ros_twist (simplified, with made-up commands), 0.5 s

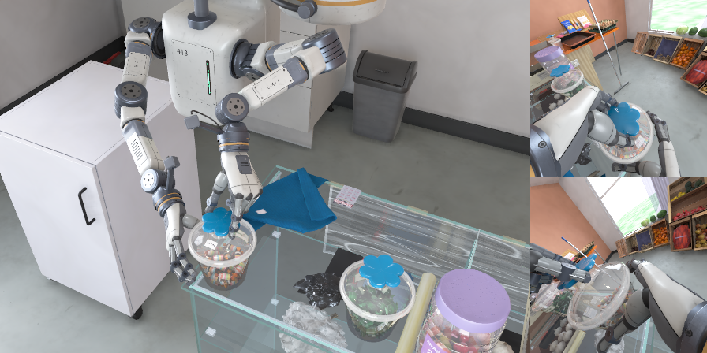R 547 323 75, -8 95 -31, 100 9 1, 96, tips 15 -32 111, 21 125 112, 4 125 113, -12 126 109, -29 119 91. L 538 343 168, 39 -20 -90, -45 -89 1, 46, tips 17 -5 127, 15 -88 128, 6 -45 63, -10 -43 56, -22 -42 51. Camera 1173 754 910, -69 -34 -64, -45 89 1

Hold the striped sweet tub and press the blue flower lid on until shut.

right_twist: {linear: {x: 0.012, y: -0.122, z: 0.002}, angular: {x: 0.00, y: 0.00, z: 0.00}}
right_gripper: {position: 0.096}
right_thumb: {thumb_x: 0.000, thumb_y: 0.000, thumb_z: 0.000}
right_index: {index_x: 0.000, index_y: 0.000, index_z: 0.000}
right_middle: {middle_x: 0.000, middle_y: 0.000, middle_z: 0.000}
right_ring: {ring_x: 0.000, ring_y: 0.000, ring_z: 0.000}
right_little: {little_x: 0.000, little_y: 0.000, little_z: 0.000}
left_twist: {linear: {x: -0.017, y: 0.002, z: 0.089}, angular: {x: 0.00, y: 0.00, z: 0.00}}
left_gripper: {position: 0.046}
left_thumb: {thumb_x: 0.000, thumb_y: 0.003, thumb_z: 0.000}
left_index: {index_x: 0.000, index_y: -0.004, index_z: 0.000}
left_middle: {middle_x: 0.000, middle_y: 0.001, middle_z: 0.003}
left_ring: {ring_x: 0.000, ring_y: 0.001, ring_z: 0.002}
left_little: {little_x: 0.000, little_y: 0.000, little_z: 0.000}
